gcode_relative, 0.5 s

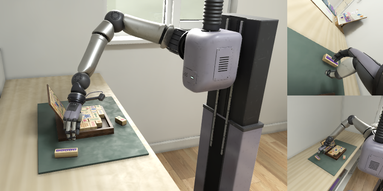R 537 -87 68, 7 9 -99, 56 82 11, 37, tips 13 15 105, 20 64 105, 6 64 105, -9 34 55. Base. Camera 702 812 580, -40 -84 -37, -90 43 3

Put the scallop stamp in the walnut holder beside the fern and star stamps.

G91 G1 X30.7 Y26.0 Z-12.7 A-3.9 B2.7 C14.0 S36.8
